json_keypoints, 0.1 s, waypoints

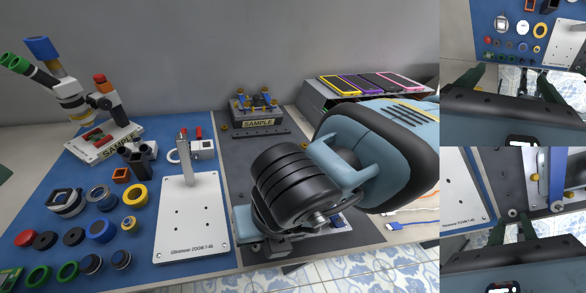R 321 -83 45, 0 0 -100, 11 -99 0, 33. L 335 300 264, 1 1 -100, 0 -100 -1, 110. Base. Camera 224 -2 411, 71 -2 -71, -3 -100 0
{"right": {"points": [320.8, -83.2, 164.6, 317.9, -56.6, 44.7, 323.7, -109.0, 44.6]}, "left": {"points": [333.7, 298.7, 384.2, 334.9, 234.7, 263.7, 334.6, 364.7, 264.7]}, "base": [0.0, 0.0, 0.000]}

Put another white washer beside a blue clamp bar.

{"right": {"points": [320.2, -84.0, 160.2, 317.4, -56.7, 40.4, 323.2, -109.2, 40.0]}, "left": {"points": [335.2, 300.4, 384.3, 335.3, 235.3, 264.4, 335.0, 365.3, 264.3]}, "base": [0.2, -0.1, 0.000]}
